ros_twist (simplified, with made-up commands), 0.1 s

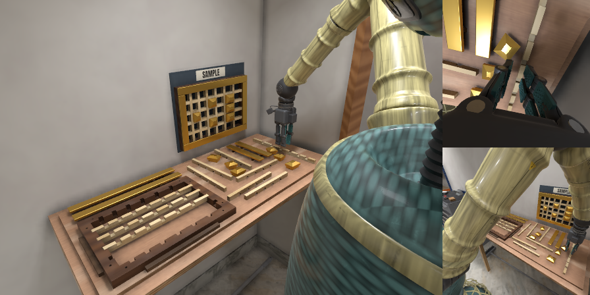R 517 -691 76, 0 1 -100, -26 -97 -1, 25. Camera 96 335 533, 55 -73 -41, -81 -59 -3

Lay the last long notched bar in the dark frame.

twist: {linear: {x: -0.006, y: -0.029, z: -0.038}, angular: {x: 0.00, y: 0.00, z: 0.00}}
gripper: {position: 0.025}
